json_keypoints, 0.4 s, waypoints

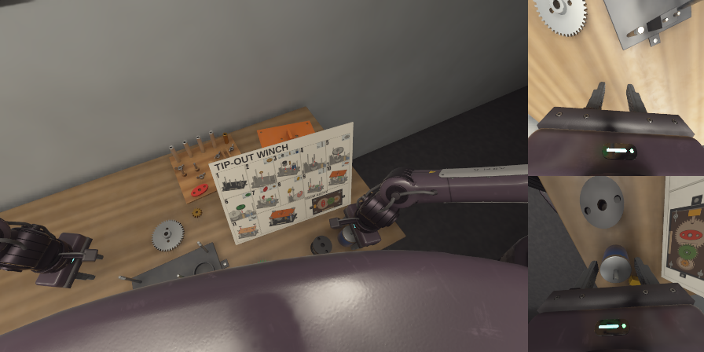R 271 -307 902, 0 0 -100, 100 5 0, 66. L 294 415 962, 0 0 -100, -97 26 0, 39. Base. Head -10 60. Camera 119 -11 1613, 49 -9 -87, -17 -98 0
{"right": {"points": [271.0, -307.1, 1021.9, 228.4, -309.5, 901.8, 314.6, -304.8, 902.1]}, "left": {"points": [294.2, 415.3, 1082.2, 266.0, 422.7, 962.1, 322.8, 407.5, 962.3]}, "base": [0.0, 0.0, 0.000], "head": [-0.174, 1.047]}

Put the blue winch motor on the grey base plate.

{"right": {"points": [271.0, -307.5, 1022.6, 248.2, -308.9, 902.5, 294.5, -306.4, 902.6]}, "left": {"points": [294.7, 415.4, 1082.2, 266.5, 422.9, 962.2, 323.3, 407.6, 962.3]}, "base": [-0.1, 0.2, 0.000]}
